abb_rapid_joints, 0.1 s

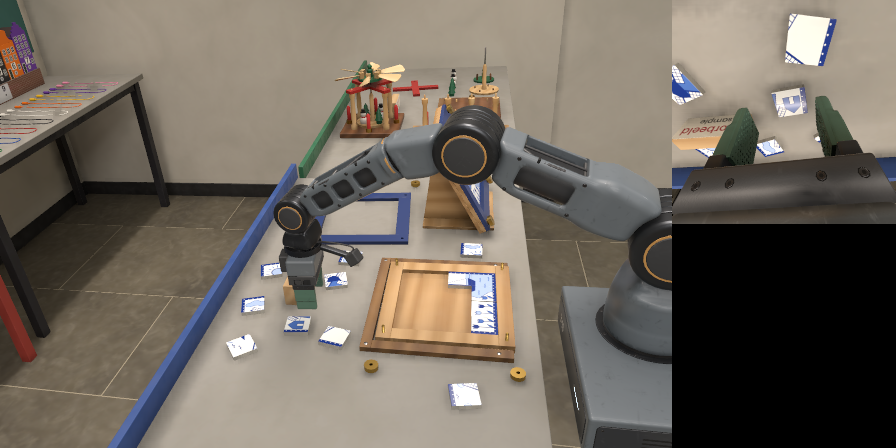R joints 10 60 62 -1 58 -14, 645 -104 91, 0 -1 -100, -7 100 -1, 62. Torso joints 577. Base. Camera 346 783 775, 22 -84 -50, -98 -20 -9
MoveAbsJ [10.0,60.2,61.6,-0.7,58.4,-13.6], vmax, fine, tool0;
g_MoveTo 62.0;
Set_torso [576.9];
Set_base [0.0,0.0,0.0];

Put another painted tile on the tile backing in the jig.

MoveAbsJ [9.2,68.1,48.7,-0.1,62.9,-14.0], vmax, fine, tool0;
